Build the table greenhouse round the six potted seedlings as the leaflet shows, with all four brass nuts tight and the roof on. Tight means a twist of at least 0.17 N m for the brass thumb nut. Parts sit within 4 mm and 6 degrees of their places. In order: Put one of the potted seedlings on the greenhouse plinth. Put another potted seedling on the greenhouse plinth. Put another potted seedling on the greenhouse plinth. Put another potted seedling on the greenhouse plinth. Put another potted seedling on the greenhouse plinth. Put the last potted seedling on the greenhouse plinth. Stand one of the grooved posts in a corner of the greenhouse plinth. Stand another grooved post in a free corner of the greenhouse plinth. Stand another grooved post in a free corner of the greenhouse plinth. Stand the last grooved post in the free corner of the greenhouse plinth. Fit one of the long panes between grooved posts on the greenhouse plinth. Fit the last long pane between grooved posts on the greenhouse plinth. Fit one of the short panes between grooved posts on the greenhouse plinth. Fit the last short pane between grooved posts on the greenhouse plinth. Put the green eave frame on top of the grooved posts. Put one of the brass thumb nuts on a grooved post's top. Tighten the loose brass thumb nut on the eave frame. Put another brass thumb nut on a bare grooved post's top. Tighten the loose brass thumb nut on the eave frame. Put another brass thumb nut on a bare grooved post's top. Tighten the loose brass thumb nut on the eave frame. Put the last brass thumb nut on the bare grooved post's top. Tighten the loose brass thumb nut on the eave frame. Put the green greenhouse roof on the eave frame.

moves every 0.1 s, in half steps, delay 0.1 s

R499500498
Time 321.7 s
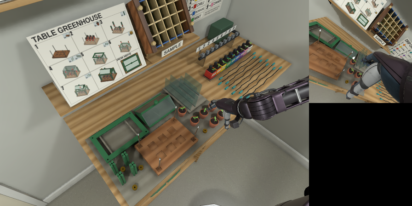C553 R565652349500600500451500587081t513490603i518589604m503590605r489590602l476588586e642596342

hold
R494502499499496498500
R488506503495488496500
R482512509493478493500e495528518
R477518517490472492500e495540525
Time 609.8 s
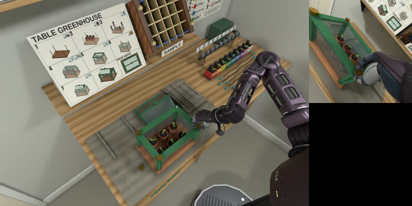C553 R555689359500600499422501563015t512526604i520552605m507555605r492533550l482533545e617627397

R501498502503582501500e415400419
R501498502502576499500t504523491i498491497m497485493r500501499l500501499e430426424
R503498501500572500500t504520493i499492498m497486494l500501499e443440425
R503498501502550499500t504522492r500501499e461460447
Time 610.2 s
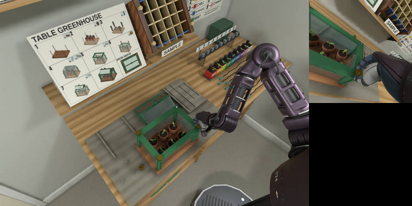C553 R555689360500600500467500594015t512526604i520552605m506555605r492534548l482534544e598607382

R503498501502524499500t504525489i498490496m499485493l500501499
Rt504528488i498489496m499484493r500501499
R504498500t504529486i498488495m499483492
hold
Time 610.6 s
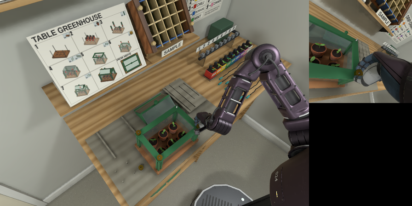C553 R555689360500600500483500599014t512526604i520551605m504554605r492535547l482535543e593602375

R502498499500500500500r499501499
hold
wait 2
R504498500500496500500t503521492i498493498m501488495e503494498
R504498500500492500500t501506499i499498500m501496499e507488496
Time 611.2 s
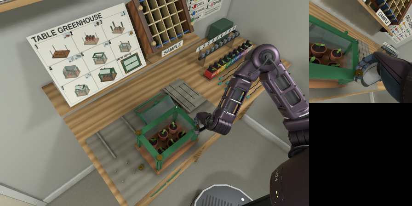C553 R555689360500600501483499599014t512526604i521551604m503554605r491536547l482535543e593602375

R504498500499488498500t500499500i500501500m500501500e509490499
R503498498499478498500t500497500i501503500m499504500
R503498498500444500500t499495500i501505500m499506500
R502500496498406501500t499495500i500507500m501506500r500500501l500500502e573518562
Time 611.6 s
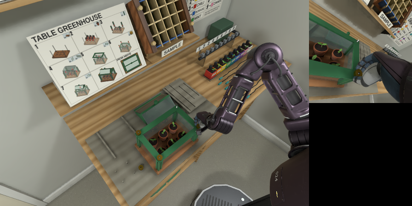C553 R555688360500600500475500597019t513523605i521553605m503555605r491536547l482535543e594600375

R502500496497386499500t499495500i499505500m502503500r500498505l501498504e605548590
R502500496500380500500t500498500r500499504l501498505e622572595
R502498496501380502500t500500499i499501500r500499506l500499503e631584582
R502498496500386500500t500501500l500500502
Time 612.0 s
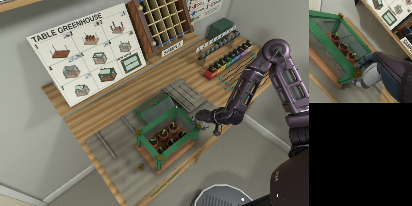C553 R555689360501600500418501558030t512517605i521559605m504560605r491534550l482534546e612607389

R501498497498396501500r500499504
R498498497499408503500r500500502l500500501
R499498498499416503500l500500501e541540516
R499498498498420501500e519540511
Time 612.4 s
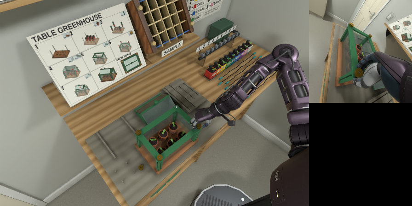C553 R556689360502600501401502490029t512518604i520560605m505560605r491534555l482534548e630619397

R497498499498420501500e508546512
R499500498498418501500e495548510
R499500498498408501500e477548508
R501498497498396501500
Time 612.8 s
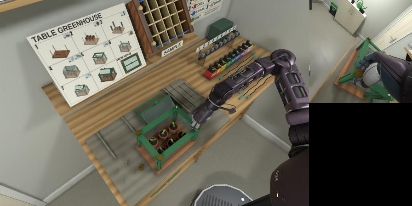C553 R556689360501600501421501439029t512518605i520560605m505560605r491534555l481534549e631627399

R500498496498418501500
R500498496498458501500
hold
hold
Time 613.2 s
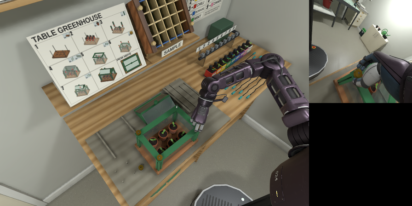C553 R555688360500600500462500408029t512518605i520560605m505560605r491534555l481534549e624631399

hold
hold
hold
hold
R500498496501500502500t500505500i500496500m501495500l501499501
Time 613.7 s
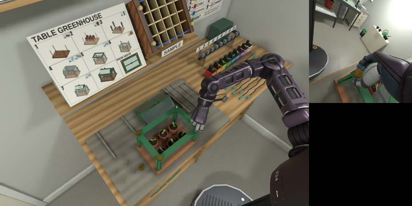C553 R556688360500600500462500407029t512518605i520560605m505560605r491534555l481534549e624631399

hold
Rt500505500i500496500m500495500
R501500497t500500499i500496500m500495500
Rt500499500i500496500m500495500
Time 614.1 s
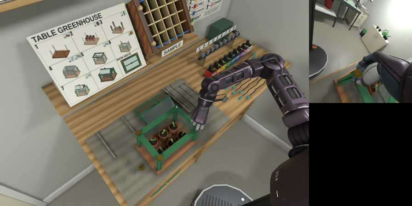C553 R555688360500600500462500407021t513522605i520556605m505555605r491534555l482533550e624631399

Ri500496500m500499500
Ri500496500
R502500499500512500500
R502500499500536500500t501513497i499495498m500493497r500500499l500500499
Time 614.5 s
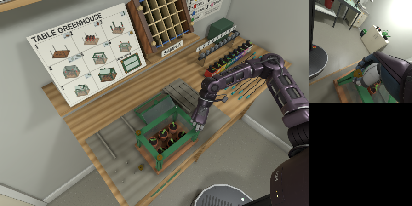C553 R555688360500600500462500408020t512520605i521552605m505554606r491534555l482533550e624631399

R502500499500556500500t502523493i498491496m499487495r500500497l500500498
R501500497500562500500t503529488i497487494m499484492l501500498
R499498498500562500500t504528488i497487495m499483492l501500498
R497498499501562502500r500500498l501501498
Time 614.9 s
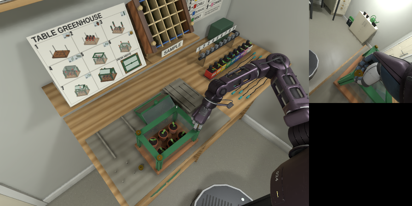C553 R556689359500600500432500427015t510525604i520550604m505554605r491534553l482533548e630632400

R497498499501562502500t507527488m499482491r500500498e525510503
R498498501500564500500r500500498l500500498
R498498501498556501500r500500498l500500498
R498498501501540502500
